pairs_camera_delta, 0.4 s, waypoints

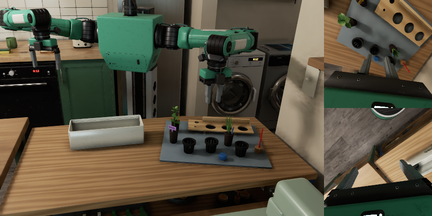R -519 -191 1304, -2 91 41, 96 12 -24, 110. L 197 -33 1115, -2 91 41, 95 -11 29, 34. Base. Camera 643, 2 -91 -41

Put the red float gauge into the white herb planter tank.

R: position x=+0 y=+0 z=+0 | L: position x=+146 y=+57 z=-8 rotation rx=+0.0 ry=-15.4 rz=-7.4 | base forward=+0 left=+0 turn_left=+0.0
